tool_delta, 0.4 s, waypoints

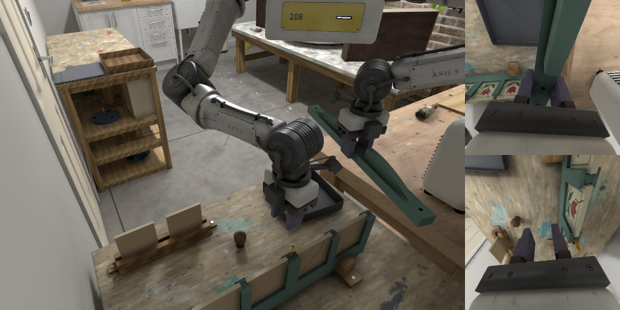R 99 452 415, 0 100 0, 58 0 -82, 32. L 287 411 586, 0 100 -1, 98 0 22, 32. Base. Camera 1443, -1 58 81, 100 2 0

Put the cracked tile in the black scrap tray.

R513568492500499511500 L546554498499500466468 B500500500
